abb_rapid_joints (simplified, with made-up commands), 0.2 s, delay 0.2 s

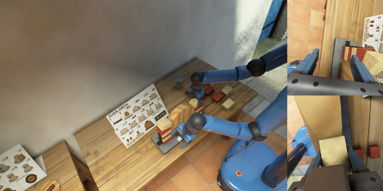R joints -44 49 43 -1 -94 -34, 523 203 221, -1 -4 -100, 98 -21 0, 59. L joints 40 6 113 0 -94 -142, 438 516 242, 33 27 -91, 93 -25 26, 78. Torso joints 815. Base. Camera 144 890 1194, 54 -39 -74, -72 -68 -16
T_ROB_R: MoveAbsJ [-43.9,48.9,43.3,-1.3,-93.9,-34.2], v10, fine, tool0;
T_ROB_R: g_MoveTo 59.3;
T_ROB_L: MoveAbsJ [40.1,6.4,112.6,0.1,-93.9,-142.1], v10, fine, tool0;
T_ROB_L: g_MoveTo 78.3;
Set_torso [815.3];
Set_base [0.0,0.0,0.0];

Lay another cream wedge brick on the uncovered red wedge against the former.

T_ROB_R: MoveAbsJ [-43.9,48.9,43.0,-1.4,-93.8,-34.2], v10, fine, tool0;
T_ROB_R: g_MoveTo 78.3;
